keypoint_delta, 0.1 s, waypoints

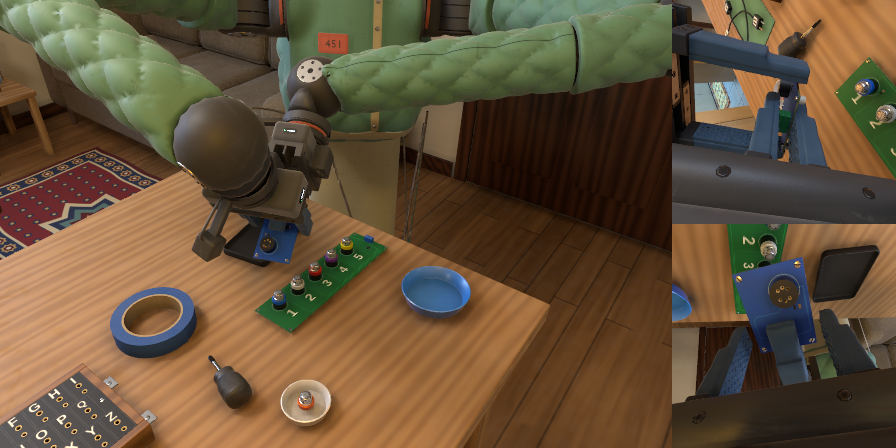R -77 405 572, 16 82 55, -96 0 29, 60. L -77 409 573, -23 58 -78, 16 82 55, 10. Camera 556, -1 58 81, 100 1 0

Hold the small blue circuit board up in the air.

R500499499503501500494501502 L501499499496492496499508506
